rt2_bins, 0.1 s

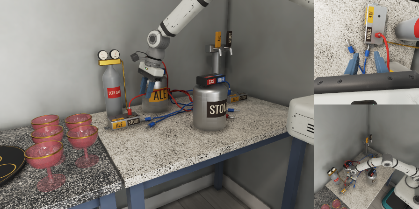R 607 461 140, 15 25 -96, 94 26 21, 35. Camera -240 733 375, 89 -34 -31, -37 -93 -4

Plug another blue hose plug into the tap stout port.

0 129 124 125 138 133 118 174
